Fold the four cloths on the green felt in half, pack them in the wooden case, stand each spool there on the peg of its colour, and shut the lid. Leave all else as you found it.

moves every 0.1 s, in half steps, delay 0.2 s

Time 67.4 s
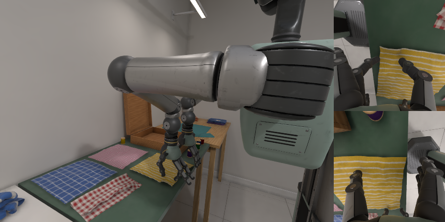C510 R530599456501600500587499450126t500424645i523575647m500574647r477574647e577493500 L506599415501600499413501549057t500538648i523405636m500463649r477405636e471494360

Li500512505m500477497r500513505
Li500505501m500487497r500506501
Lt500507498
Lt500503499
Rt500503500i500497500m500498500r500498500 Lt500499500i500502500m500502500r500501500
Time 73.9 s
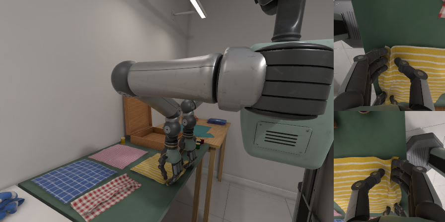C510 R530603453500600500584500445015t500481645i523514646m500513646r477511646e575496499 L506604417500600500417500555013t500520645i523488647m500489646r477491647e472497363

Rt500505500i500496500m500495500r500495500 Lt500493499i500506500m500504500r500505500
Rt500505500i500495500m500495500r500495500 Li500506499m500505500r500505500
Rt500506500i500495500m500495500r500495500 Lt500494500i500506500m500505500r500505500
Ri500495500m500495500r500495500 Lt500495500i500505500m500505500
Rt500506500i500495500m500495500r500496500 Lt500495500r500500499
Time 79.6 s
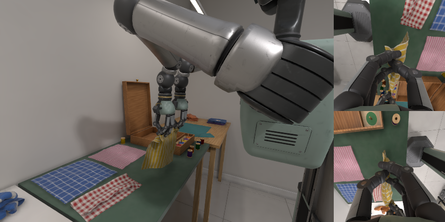C510 R517552459500600500588500453000t500491645i523486638m500507648r477495644e580459492 L497553421501600500412501548000t500506642i523516638m500491649r477508643e477457353

hold
hold
hold
R502502499 L503510492
R500508500 L506522490
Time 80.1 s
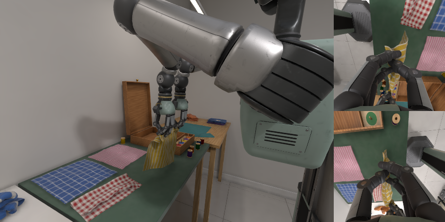C510 R517552459500600500588500453000t500491645i523486638m500507648r477495644e580459492 L497553421501600500412501548000t500506642i523516638m500491649r477508643e477457353

R499514503 L508534489
R497518504 L507540492
R494522505 L502542495
R490524507 L494540497
R485526510 L485536501
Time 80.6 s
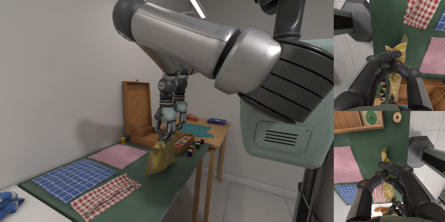C510 R516556459500600500588500453000t500492645i523486638m500507648r477495644e578460492 L499560421501600500412501548000t500506642i523516638m500491649r477508642e476461355

R479528516 L478536505
R473530518 L472534510
R470532520 L468532512
R467534524 L464532514
R466532522 L462532513
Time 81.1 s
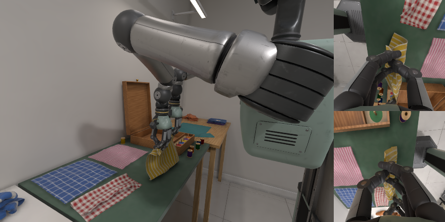C510 R509565463501600500588499453000t500492645i523486638m500507648r477495644e571466492 L493571425501600500412501548000t500506642i523516638m500491649r477509642e475469359

R468532521 L462532513
R469532523 L463532512
R471532522e469512489 L470532511
R472532519e469516489 L471532508e507520519
R473530518e473532496 L471530508
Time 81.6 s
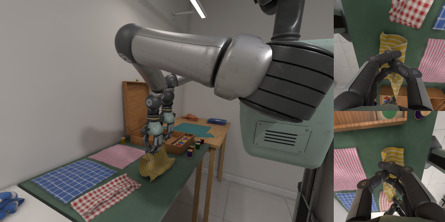C510 R501573468501600499588499453000t500492645i523486638m500507648r477495644e565470491 L484578430501600500412501548000t500506642i523516638m500491649r477509642e475474362

R476530519e475544499 L471530508
R474532520 L472532510
R474532520 L472532510
R475530517503500501500 L471530508
R475528517 L472528508
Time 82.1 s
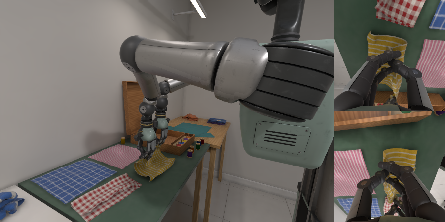C510 R493583472501600499588499453000t500492645i523486638m500507648r477495644e558477489 L477587434501600500412501548000t500506642i523516638m500491649r477509642e477480366

R477526516 L473526505
R481522516 L478522505
R488518511 L483516502
R493510508 L488510499
R498504505
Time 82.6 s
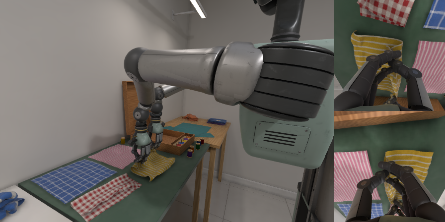C510 R486590476501600500588499453000t500492645i523486638m500507648r477495644e551483486 L470594438501600500412500548000t500506642i523516638m500491649r477509642e479486371

L496502493
L498500492
hold
hold
hold
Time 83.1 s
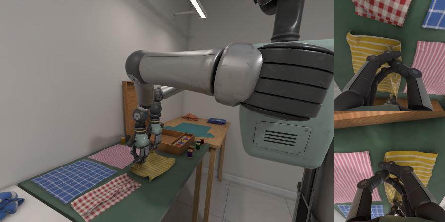C510 R485592477500600500588500453000t500492645i523486638m500507648r477495644e550484486 L469595438500600500412500548000t500506642i523516638m500491649r477509642e480488372

R500488504 L496490493
R498478505 L494482497
R497468506 L492472497
R497464506 L489466497
R495460507 L487462497
R495458507 L488462499
R497460506 L488462499
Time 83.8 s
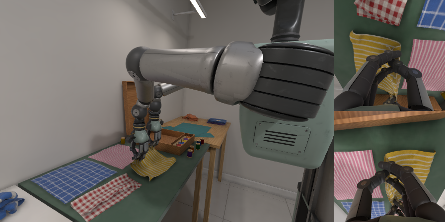C510 R484586477500600500588500453000t500492645i523486638m500507648r477495644e551481485 L467590439500600500412500548000t500506642i523516638m500491649r477509642e480485371

R495460507 L488462499
R497464506 L490466498
R498468505 L492472497
R497476504 L493478495
R499482503 L495484494
